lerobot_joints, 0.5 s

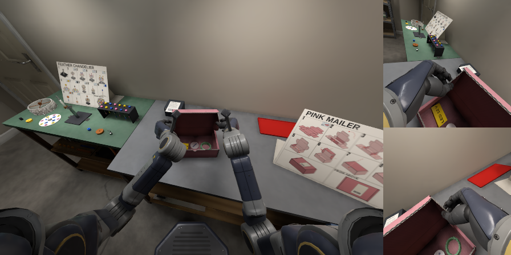R joints 2 14 -19 115 -21 -71 90, 555 -135 979, 68 46 -58, 56 -83 0, 0, tips 17 41 124, 21 56 125, 4 53 125, -12 49 121, -27 51 109. L joints 13 25 -54 110 -33 -90 119, 544 94 980, 76 -32 -57, -39 -92 0, 0, tips 20 -41 124, 24 -55 125, 5 -52 123, -12 -48 120, -28 -52 110. Torso joints 562. Base. Head 0 47. Camera 113 0 1423, 68 0 -73, 0 -100 0
{"right_j1.pos": 2.3, "right_j2.pos": 13.8, "right_j3.pos": -19.3, "right_j4.pos": 115.2, "right_j5.pos": -21.1, "right_j6.pos": -70.6, "right_j7.pos": 90.3, "right_grip.pos": 0, "right_thumb_x.pos": 17.4, "right_thumb_y.pos": 40.7, "right_thumb_z.pos": 123.6, "right_index_x.pos": 21.2, "right_index_y.pos": 55.8, "right_index_z.pos": 125.5, "right_middle_x.pos": 4.2, "right_middle_y.pos": 53.1, "right_middle_z.pos": 125.0, "right_ring_x.pos": -12.2, "right_ring_y.pos": 49.1, "right_ring_z.pos": 120.5, "right_little_x.pos": -27.3, "right_little_y.pos": 51.1, "right_little_z.pos": 109.1, "left_j1.pos": 13.4, "left_j2.pos": 25.2, "left_j3.pos": -53.7, "left_j4.pos": 110.3, "left_j5.pos": -33.0, "left_j6.pos": -90.4, "left_j7.pos": 119.4, "left_grip.pos": 0, "left_thumb_x.pos": 19.8, "left_thumb_y.pos": -40.7, "left_thumb_z.pos": 124.0, "left_index_x.pos": 24.4, "left_index_y.pos": -55.2, "left_index_z.pos": 125.0, "left_middle_x.pos": 4.7, "left_middle_y.pos": -52.2, "left_middle_z.pos": 123.3, "left_ring_x.pos": -12.4, "left_ring_y.pos": -48.0, "left_ring_z.pos": 120.3, "left_little_x.pos": -28.0, "left_little_y.pos": -52.2, "left_little_z.pos": 109.6, "t1.pos": 562.3, "forward.pos": 0.0, "left.pos": 0.0, "turn_left.pos": 0.0, "pan.pos": 0.0, "tilt.pos": 47.0}

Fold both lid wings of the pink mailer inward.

{"right_j1.pos": 1.5, "right_j2.pos": 13.8, "right_j3.pos": -19.9, "right_j4.pos": 115.0, "right_j5.pos": -21.4, "right_j6.pos": -70.7, "right_j7.pos": 91.3, "right_grip.pos": 0, "right_thumb_x.pos": 16.2, "right_thumb_y.pos": 64.0, "right_thumb_z.pos": 112.5, "right_index_x.pos": 19.9, "right_index_y.pos": 38.0, "right_index_z.pos": 117.5, "right_middle_x.pos": 4.3, "right_middle_y.pos": 45.9, "right_middle_z.pos": 121.7, "right_ring_x.pos": -12.1, "right_ring_y.pos": 47.7, "right_ring_z.pos": 120.1, "right_little_x.pos": -27.3, "right_little_y.pos": 51.0, "right_little_z.pos": 109.1, "left_j1.pos": 13.1, "left_j2.pos": 25.1, "left_j3.pos": -54.1, "left_j4.pos": 110.3, "left_j5.pos": -32.3, "left_j6.pos": -89.4, "left_j7.pos": 119.0, "left_grip.pos": 0, "left_thumb_x.pos": 16.5, "left_thumb_y.pos": -64.3, "left_thumb_z.pos": 112.8, "left_index_x.pos": 19.6, "left_index_y.pos": -40.0, "left_index_z.pos": 118.7, "left_middle_x.pos": 4.4, "left_middle_y.pos": -47.8, "left_middle_z.pos": 122.2, "left_ring_x.pos": -12.2, "left_ring_y.pos": -47.3, "left_ring_z.pos": 120.1, "left_little_x.pos": -27.9, "left_little_y.pos": -52.2, "left_little_z.pos": 109.6, "t1.pos": 562.3, "forward.pos": -0.2, "left.pos": -0.1, "turn_left.pos": 0.0, "pan.pos": -0.1, "tilt.pos": 47.0}
